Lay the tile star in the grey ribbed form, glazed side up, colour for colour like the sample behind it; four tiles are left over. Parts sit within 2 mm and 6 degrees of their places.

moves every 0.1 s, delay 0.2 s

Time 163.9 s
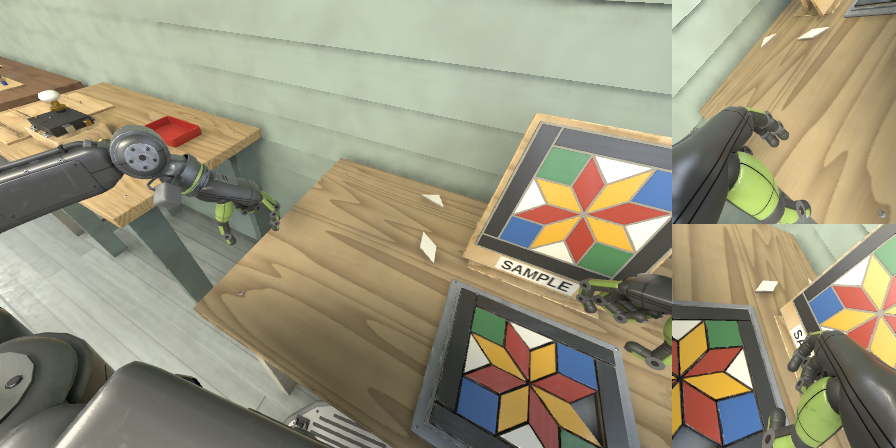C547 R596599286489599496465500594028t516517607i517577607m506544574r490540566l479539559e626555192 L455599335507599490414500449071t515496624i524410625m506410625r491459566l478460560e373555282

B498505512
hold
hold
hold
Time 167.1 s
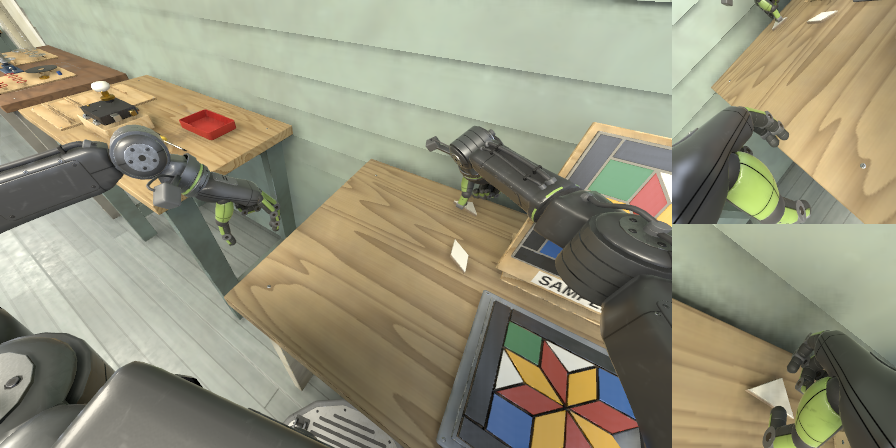C547 R586618376508599488580500561025t516519606i517575607m506544575r490540566l479539559e578562291 L455599335506599490414500449071t515496624i524410625m506410625r491459566l478460560e373555281

hold
R502500498
R503499498
R502499498
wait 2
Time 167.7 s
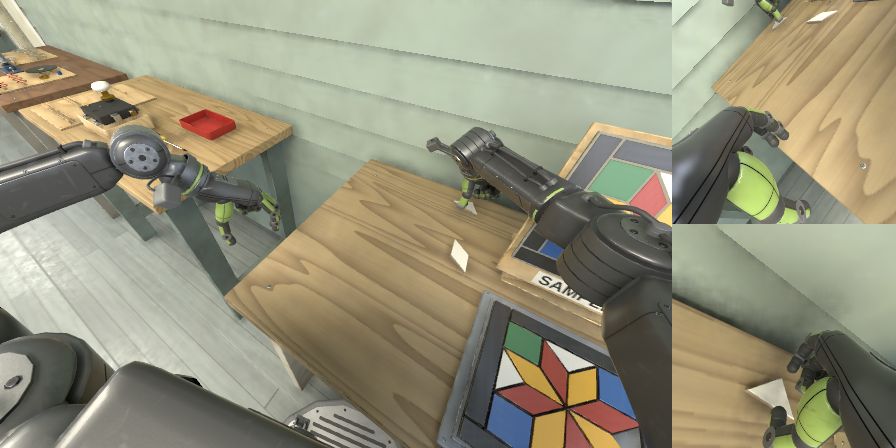C547 R587618376509599489580500561025t516519606i517575607m506544575r490540566l479539559e578562290 L455599335506599490414500449071t515496624i524410625m506410625r491459566l478460560e373555281

R500503499500499500500
R500507499500498500500
R500509499
R500510498
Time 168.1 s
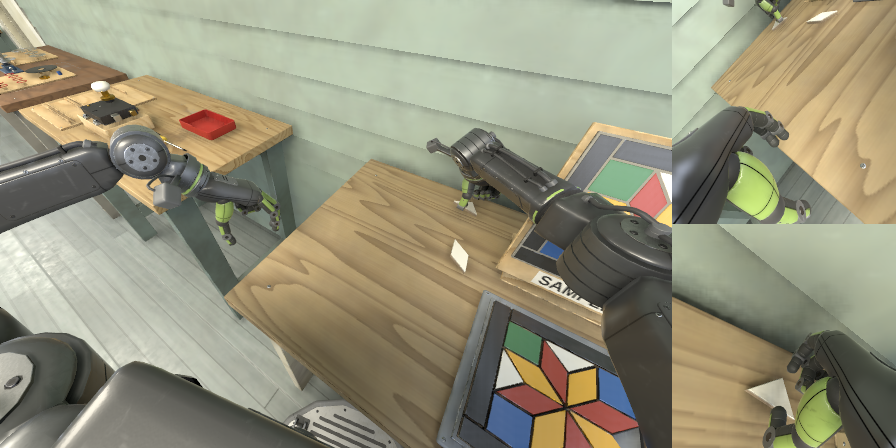C547 R587619376509599489579500561025t516519606i517575607m506544575r490540566l479539559e578563290 L455599335506599490414500449071t515496624i524410625m506410625r491459566l478460560e373555281

R500508498
R501505499
R500503499
hold
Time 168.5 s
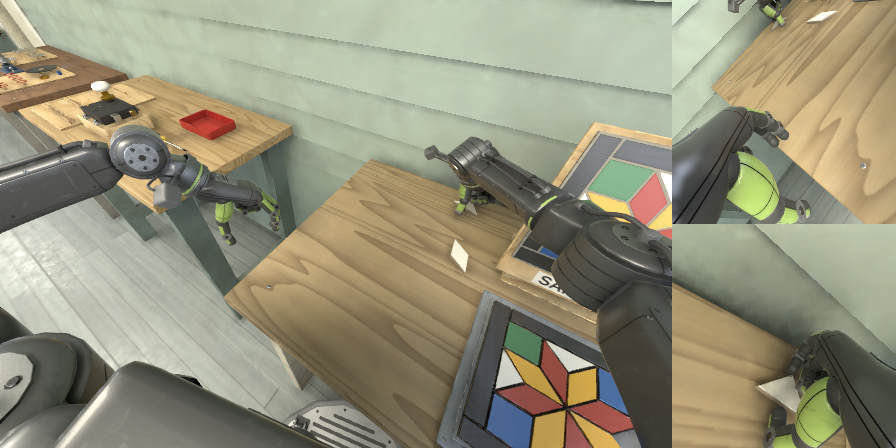C547 R587623376509599489579500562025t516519606i517574607m506544575r490540566l479539559e578565290 L455599335506599490414500449071t515496624i524410625m506410625r491459566l478460560e373555281

Rt502500500
Ri500501502
hold
R500498499500499500500
R500495499t499504500i500496501
R500495499
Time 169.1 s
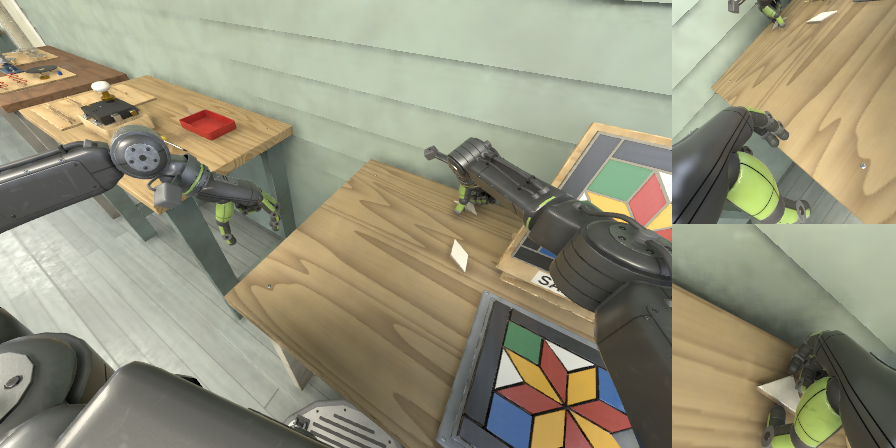C547 R587623377509599489579500562025t518519606i517574607m506544575r490540566l479539559e578565291 L455599335506599490414500449071t515496624i524410625m506410625r491459566l478460560e373555282

Ri501495499
Rt500502500i501495500
Rt500503500
Ri499500500
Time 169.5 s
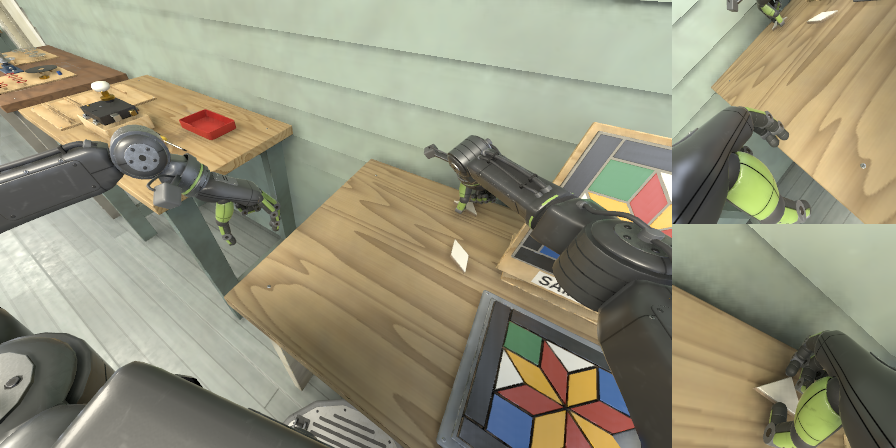C547 R586622376509599489578500562019t517523606i517570608m506544575r490540566l479539559e578565290 L455599335506599490414500449071t515496624i524410625m506410625r491459566l478460560e373555281

Rt500501500i500498499m500500499
Rt500503499i501496498m500500497r500500497l500500498
Ri501494498
Rt500504499i501493498m500500497r500500497l501500497
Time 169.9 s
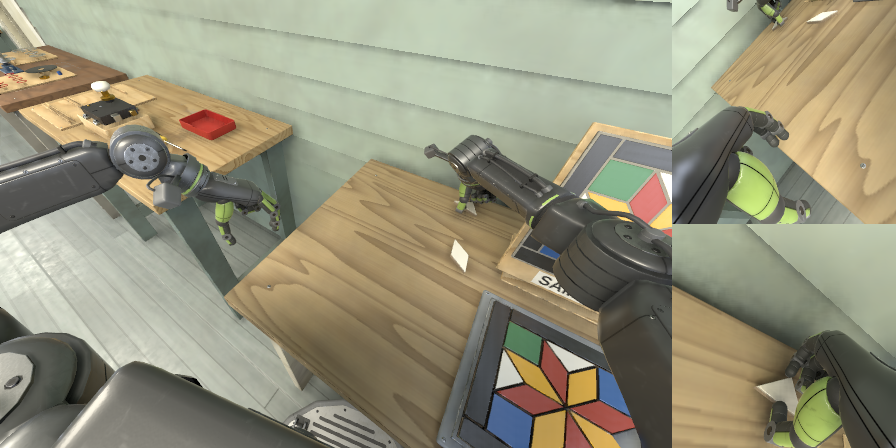C547 R586622376509599489578500562018t517524606i517569608m506544574r490540566l479539559e578565290 L455599335506599490414500449071t515496624i524410625m506410625r491459566l478460560e373555281

R500498498m500500497r500500497
R501495499m500500497l501501498
R501492499m500500497r500500497l500500498
R500488499
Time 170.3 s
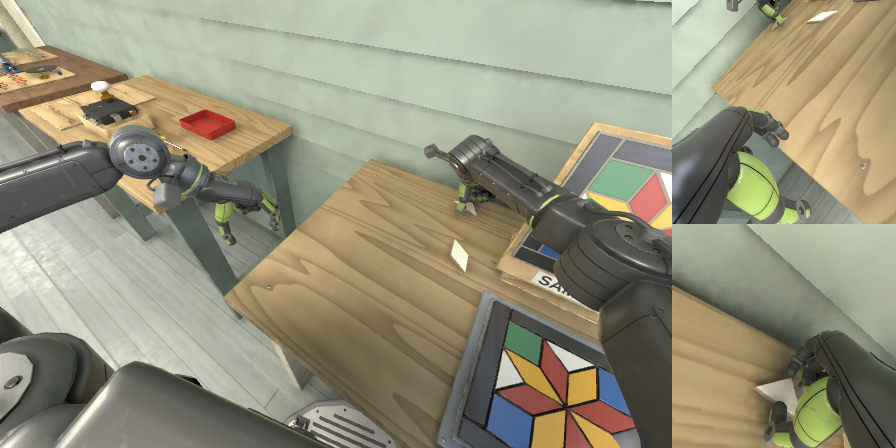C547 R586622376509599489578500563018t517524607i517569608m506544570r490540562l479539556e578565290 L455599335506599490414500449071t515496624i524410625m506410625r491459566l478460560e373555281

R500485497500499501500m500500497r500501497l500500498
R497486490500493501500
R494488482500486500500m500500497r500501497l500501498e536492484
R491490473500479500500e545491476
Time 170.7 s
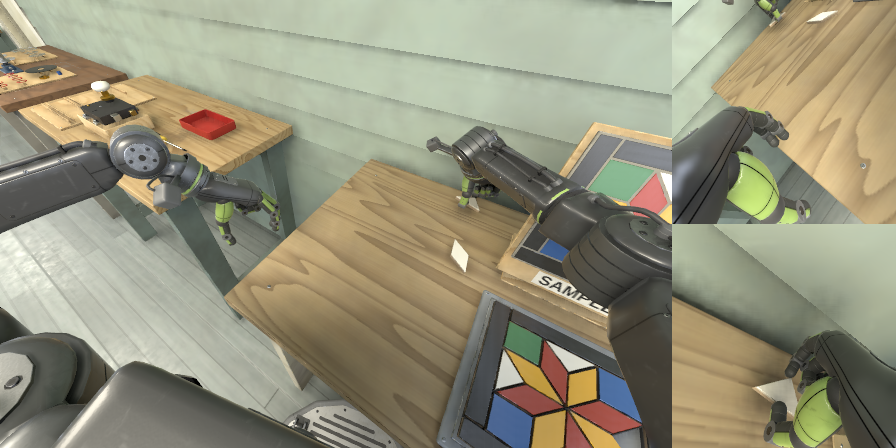C547 R586617376509599489577500564018t517524607i517568608m506544567r490540559l479540554e580562290 L455599335506599490414500449071t515496624i524410625m506410625r491459566l478460560e373555281

R488491467500474500500m500501497r500501498l500501498e547491470
R486492461500470500500
R483490456500467501500
R482488454499465501500r499502499l500501499
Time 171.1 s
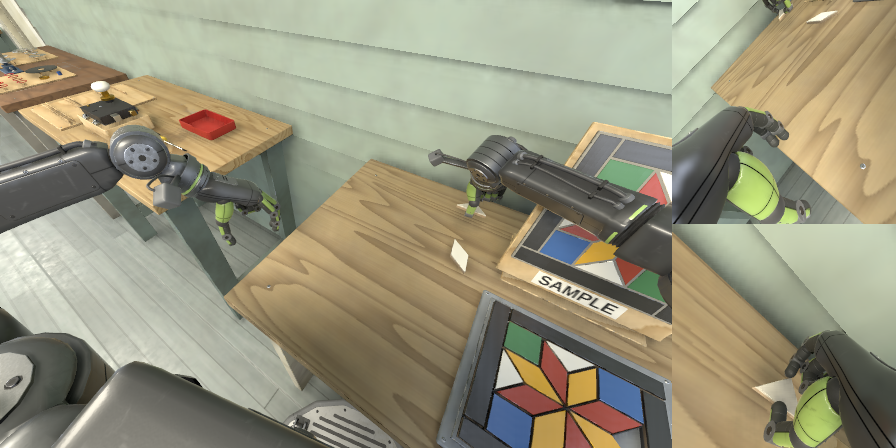C547 R582613364513599493551499586018t517524607i517568608m506544564r490541557l478541552e598558280 L455599335506599489414500449071t515496624i524410625m506410625r491459566l478460560e373555281

R483488455499464500500
R484488456500464500500e528493462
R483488455500464501500
R483487455499464501500
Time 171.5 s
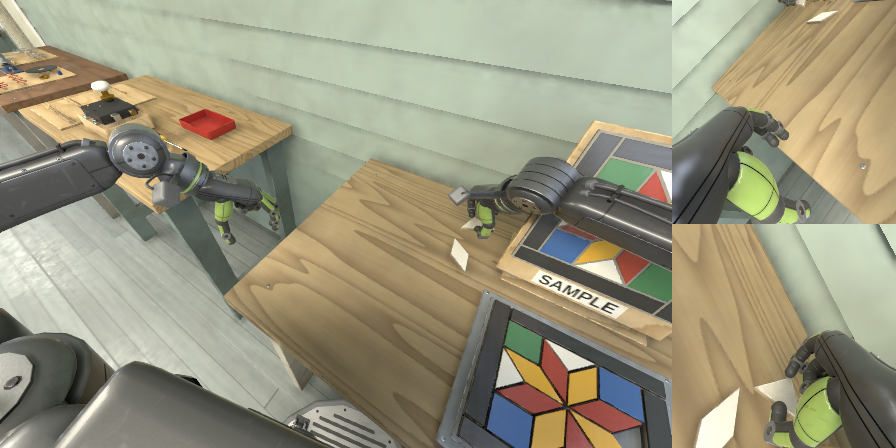C547 R574608345515599500501500600018t517524607i517568608m506545563r490543556l478542551e615557263 L454599335506599490414500449071t515496624i524410625m506410625r491459566l478460560e373555281

R484488455499464500500
R484487455500464500500
R485488455500465501500
R494492450500469501500
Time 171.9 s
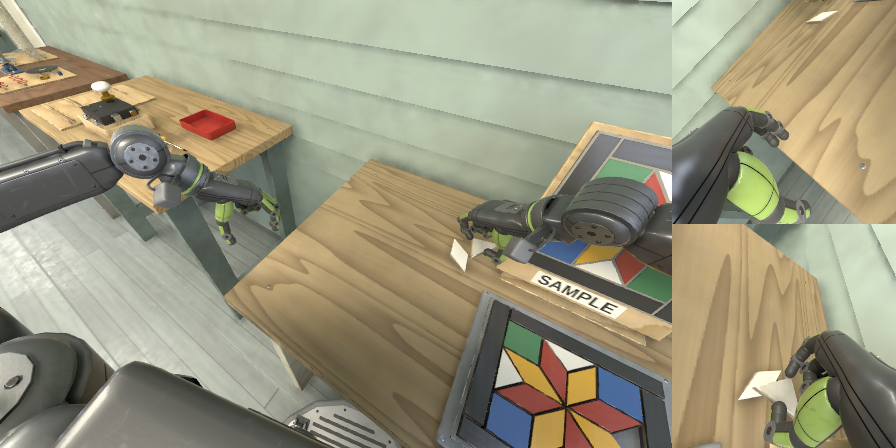C547 R567603326513599507450500586018t517524607i517568608m506545563r490543556l478542550e624555247 L454599335506599490414500449071t515496624i524410625m506410625r491459566l478460560e373555282

R506499444500475500500
R520506442499485500500
R530512443499494501500
R535515445
